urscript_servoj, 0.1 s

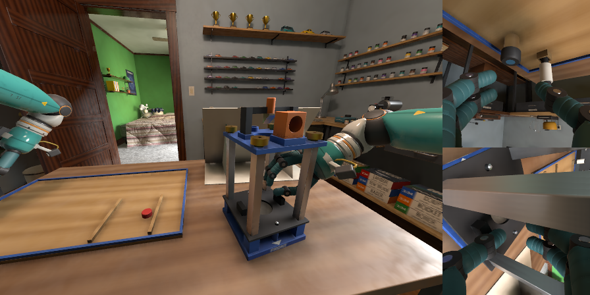R joints 72 33 -56 58 -59 71 97, 528 13 98, -23 78 -58, -17 56 81, 22, tips 0 -20 145, 12 19 146, -12 19 146. L joints 71 77 -91 44 -86 104 -121, 297 673 103, -69 12 -71, -17 -99 0, 43, tips 0 30 145, 12 -30 147, -12 -29 147. Torso joints 469. Base. Head 19 17. Camera 196 31 285, 90 32 -30, 33 -94 0
servoj([1.2611, 0.5701, -0.9817, 1.0200, -1.0302, 1.2340, 1.6933]) # right
rq_move(211) # right
set_thumb([0.000, -0.020, 0.145]) # right
set_index([0.012, 0.019, 0.146]) # right
set_middle([-0.012, 0.019, 0.146]) # right
servoj([1.2369, 1.3502, -1.5850, 0.7605, -1.4931, 1.8236, -2.1171]) # left
rq_move(169) # left
set_thumb([0.000, 0.030, 0.145]) # left
set_index([0.012, -0.030, 0.147]) # left
set_middle([-0.012, -0.029, 0.147]) # left
set_torso([0.469])
set_base([0.000, 0.000, 0.0000])
set_head([0.3389, 0.3006])

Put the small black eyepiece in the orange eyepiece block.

servoj([1.2603, 0.5693, -0.9812, 1.0184, -1.0295, 1.2345, 1.6914]) # right
rq_move(206) # right
set_thumb([0.000, -0.021, 0.146]) # right
servoj([1.2243, 1.3319, -1.5894, 0.7230, -1.5055, 1.8046, -2.1517]) # left
rq_move(168) # left
set_index([0.012, -0.029, 0.147]) # left
set_base([0.000, 0.000, 0.0001])
